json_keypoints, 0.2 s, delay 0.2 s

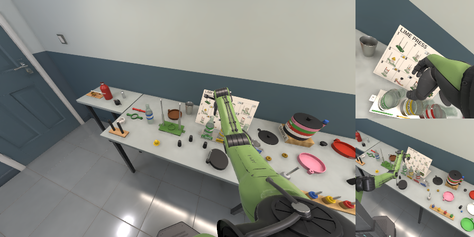R 661 -477 248, 0 0 -100, 68 -73 0, 50, tips 15 14 124, 24 79 126, 6 79 125, -10 40 63. Base. Camera 129 -26 783, 69 -22 -69, -30 -95 0
{"arm": {"points": [660.7, -476.8, 367.5, 636.7, -451.0, 247.6, 684.4, -502.4, 247.5], "thumb": [15.1, 14.2, 124.3], "index": [24.1, 79.3, 125.7], "middle": [6.1, 79.2, 125.4], "ring": [-10.1, 40.4, 63.4]}, "base": [0.0, 0.0, 0.000]}

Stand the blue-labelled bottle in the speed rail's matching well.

{"arm": {"points": [660.6, -480.0, 368.3, 636.6, -454.2, 248.3, 684.7, -506.1, 248.4], "thumb": [15.2, 13.8, 124.3], "index": [24.1, 79.6, 125.6], "middle": [6.1, 79.6, 125.4], "ring": [-10.1, 40.3, 65.4]}, "base": [0.3, 0.0, 0.001]}
